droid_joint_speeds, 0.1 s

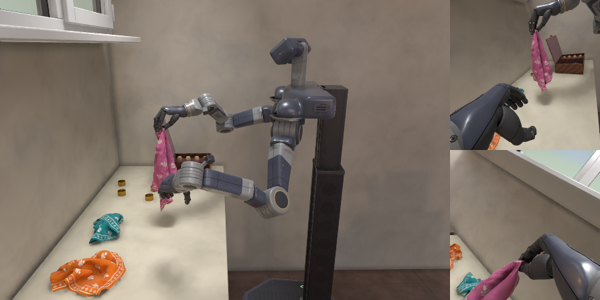R joints 5 77 -61 88 22 -61 46, 595 135 1208, 53 32 -78, 67 40 62, 0, tips 14 40 125, 22 51 126, 6 51 126, -13 47 122, -28 49 109. L joints 75 56 -42 71 96 -100 -40, 446 411 1042, -2 -48 -87, -82 51 -26, 50, tips 15 -14 124, 21 -79 125, 4 -79 125, -12 -80 121, -28 -82 109. Torso joints 614. Base. Camera 164 1476 1542, 11 -95 -29, -99 -12 0

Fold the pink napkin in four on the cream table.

[-0.19, 0.22, 0.20, -0.07, -0.09, -0.06, 0.00, 1.00, 0.000, 0.000, 0.000, 0.000, 0.000, 0.000, 0.000, 0.000, 0.000, 0.000, 0.000, 0.000, 0.000, 0.000, 0.000, 0.00, 0.00, 0.00, 0.00, 0.00, 0.00, 0.00, 0.47, 0.000, 0.000, 0.000, 0.000, 0.000, 0.000, 0.000, 0.000, 0.000, 0.000, 0.000, 0.000, 0.000, 0.000, 0.000, 0.002, 0.000, 0.000, 0.00]
